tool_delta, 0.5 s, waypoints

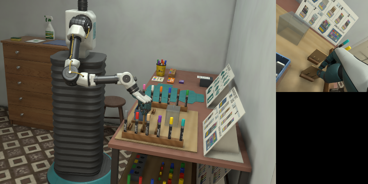R 79 612 1431, 6 100 -2, 96 -6 -28, 0, tips 15 40 124, 17 54 126, 6 44 71, -10 40 63, -21 39 56. Base. Camera 731, 2 32 95, 100 -7 0

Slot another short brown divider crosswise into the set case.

R519503418501502479501t501506498i501494498m500500498r500501498l500501499 B500500500
